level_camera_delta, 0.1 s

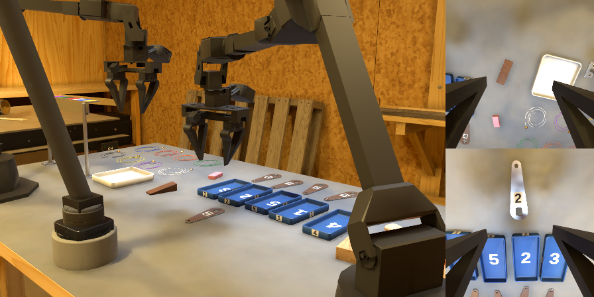R -16 203 902, 2 100 2, -76 0 65, 66. L -203 119 1031, -1 100 -3, -81 1 59, 66. Camera 321, 0 20 98, 100 0 0

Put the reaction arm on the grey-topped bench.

done
